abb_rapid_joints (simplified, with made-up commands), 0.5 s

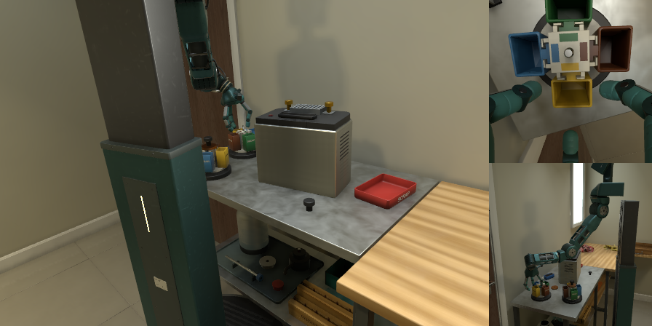R joints -34 36 57 -47 -102 -91, 506 179 107, -5 -16 -99, -45 89 -12, 69, tips 0 -43 153, 37 22 153, -36 21 152. Torso joints 771. Base. Camera -628 -611 470, 77 52 -36, 53 -84 -9
MoveAbsJ [-34.5,35.7,57.0,-46.8,-102.4,-90.9], v10, fine, tool0;
g_MoveTo 68.7;
Set_thumb [0.0,-43.1,152.8];
Set_index [37.3,21.5,152.8];
Set_middle [-36.2,20.9,152.5];
Set_torso [771.0];
Set_base [0.0,0.0,0.0];

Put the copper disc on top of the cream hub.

MoveAbsJ [-34.5,35.7,59.7,-47.3,-104.3,-93.0], v30, fine, tool0;
g_MoveTo 71.5;
Set_thumb [0.0,-46.0,153.3];
Set_index [39.6,23.0,153.3];
Set_middle [-39.7,22.4,153.0];
